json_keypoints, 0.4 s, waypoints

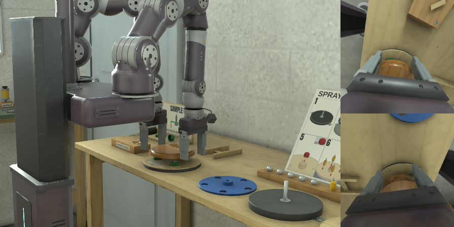R 331 -116 55, 0 0 -100, -98 -21 0, 80. L 292 61 57, -1 0 -100, 98 21 -1, 80. Base. Camera -632 -1296 447, 58 79 -17, 81 -59 1
{"right": {"points": [330.4, -116.3, 174.5, 379.5, -105.6, 54.7, 282.0, -127.0, 54.3]}, "left": {"points": [292.6, 60.5, 177.3, 340.7, 71.5, 56.9, 242.6, 50.0, 57.7]}, "base": [0.0, 0.0, 0.000]}

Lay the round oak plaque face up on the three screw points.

{"right": {"points": [342.7, -178.2, 234.8, 391.7, -167.7, 114.9, 294.3, -188.9, 114.6]}, "left": {"points": [279.2, 121.0, 237.8, 327.4, 131.9, 117.5, 229.3, 110.4, 118.1]}}
